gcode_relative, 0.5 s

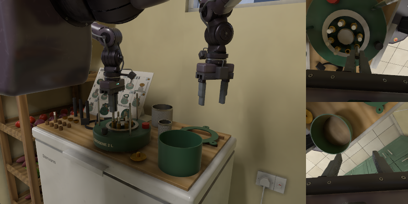R 456 -325 243, 0 0 -100, 74 -68 0, 69. L 441 67 159, 0 0 -100, -100 -5 0, 9. Base. Camera -220 -451 407, 86 44 -25, 46 -89 2

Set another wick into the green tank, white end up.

T2 G91 G1 X0.3 Y-0.2 Z-12.6 A0.0 B0.0 C0.0 S7.3
